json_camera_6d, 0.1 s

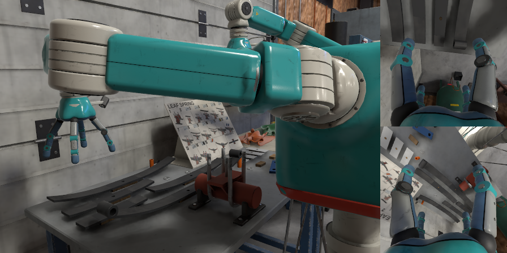R 164 -166 979, 3 98 17, -65 15 -75, 126, tips 0 -73 123, 72 0 123, 0 72 123, -72 0 123. L -260 56 685, 4 98 18, 97 -7 22, 126, tips 0 73 123, 73 0 123, 0 -73 123, -73 0 123. Base. Camera 381, -3 -98 -17
{"right": {"position": [0.164, -0.166, 0.979], "rotation": [0.763, 0.088, -0.640, -0.646, 0.149, -0.749], "gripper": 0.126, "thumb": [0.000, -0.073, 0.123], "index": [0.072, 0.000, 0.123], "middle": [0.000, 0.072, 0.123], "ring": [-0.072, 0.000, 0.123]}, "left": {"position": [-0.260, 0.056, 0.685], "rotation": [-0.226, -0.165, 0.960, 0.973, -0.074, 0.216], "gripper": 0.126, "thumb": [0.000, 0.073, 0.123], "index": [0.073, 0.000, 0.123], "middle": [0.000, -0.073, 0.123], "ring": [-0.073, 0.000, 0.123]}, "base": [0.000, 0.000, 0.000]}

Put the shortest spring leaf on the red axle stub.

{"right": {"position": [0.164, -0.166, 0.978], "rotation": [0.763, 0.090, -0.640, -0.646, 0.149, -0.749], "gripper": 0.126, "thumb": [0.000, -0.073, 0.123], "index": [0.072, 0.000, 0.123], "middle": [0.000, 0.072, 0.123], "ring": [-0.072, 0.000, 0.123]}, "left": {"position": [-0.260, 0.056, 0.685], "rotation": [-0.226, -0.167, 0.960, 0.973, -0.073, 0.217], "gripper": 0.126, "thumb": [0.000, 0.073, 0.123], "index": [0.073, 0.000, 0.123], "middle": [0.000, -0.073, 0.123], "ring": [-0.073, 0.000, 0.123]}, "base": [0.001, 0.003, -0.047]}
